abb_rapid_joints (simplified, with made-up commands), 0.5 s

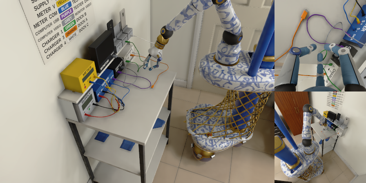R joints -42 29 -37 117 68 23 -34, 564 122 914, 44 17 -88, 88 -27 39, 25, tips 0 -20 147, 17 11 147, -18 10 147. Torso joints 515. Base. Camera 467 1266 1749, 11 -73 -67, -99 -11 -4
MoveAbsJ [-42.0,29.1,-37.0,117.4,67.7,22.6,-34.2], v10, fine, tool0;
g_MoveTo 25.0;
Set_thumb [0.0,-20.4,146.9];
Set_index [17.5,10.7,147.1];
Set_middle [-18.0,9.9,146.9];
Set_torso [515.2];
Set_base [0.0,0.0,0.0];

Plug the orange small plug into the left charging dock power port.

MoveAbsJ [-40.2,29.3,-37.2,117.0,74.6,33.5,-2.2], v80, fine, tool0;
g_MoveTo 25.1;
Set_index [17.4,10.7,147.1];
Set_middle [-18.9,10.6,146.9];
Set_base [0.2,-0.1,0.0];
